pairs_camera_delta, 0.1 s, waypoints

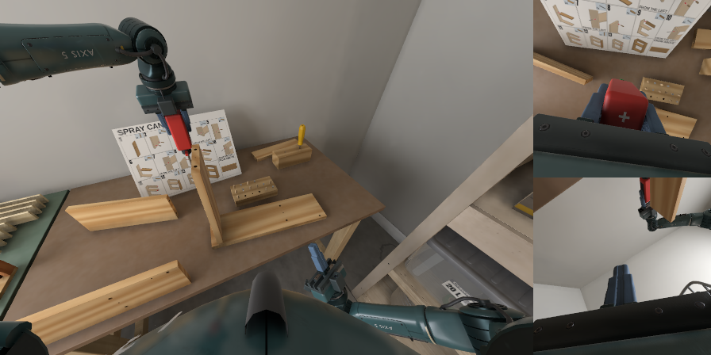R 133 201 500, -42 -90 -6, -73 38 -56, 0. L -252 -141 509, -9 55 83, 93 -24 27, 42. Base. Head 0 42. Camera 569, 0 -74 -67

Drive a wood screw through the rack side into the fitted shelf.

R: position x=+0 y=-25 z=-20 rotation rx=-6.2 ry=-11.7 rz=+5.4 grip=+40 | L: position x=-22 y=+5 z=-33 rotation rx=+0.0 ry=+5.7 rz=+5.2 grip=-10 | base forward=+0 left=+1 turn_left=+0.0 | head pan=+0.3 tilt=+0.0
